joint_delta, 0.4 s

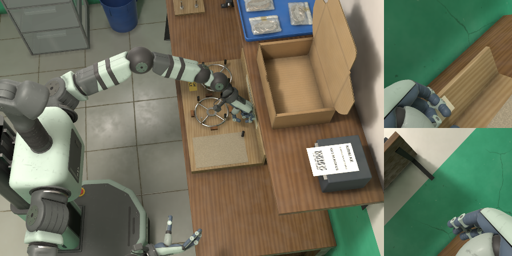R joints 130 95 24 133 -22 10 -12, 476 -232 247, 45 89 10, 89 -44 -11, 81, tips 13 -10 103, 18 89 104, 3 90 105, -11 90 102. L joints 110 17 15 56 -10 -24 -12, 703 193 104, -2 -32 -95, -99 15 -3, 7, tips 15 -26 90, 15 -54 91, 6 -36 63, -8 -34 55. Torso joints 694. Base. Camera 525 -617 1634, -1 46 -89, 100 -4 -3

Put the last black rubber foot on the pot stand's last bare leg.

R500500500500500499500500 L488437469453534474481499t500500500i500501500m500500500r500500501 B500500500
